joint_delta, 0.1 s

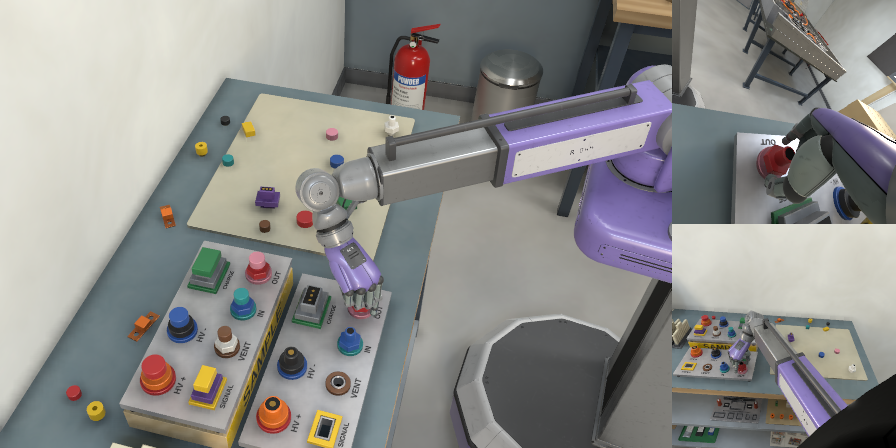R joints -37 87 186 34 -101 -112, 477 446 56, 1 1 -100, -88 48 0, 28, tips 15 15 122, 15 81 123, 6 36 87, -9 31 79, -18 32 70. Torso joints 696. Base. Camera 230 1204 1086, 25 -64 -72, -93 -38 1

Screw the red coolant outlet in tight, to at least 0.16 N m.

R484501525463421385489t500508500i500492500m500500500r500500499l500500500 B500500500
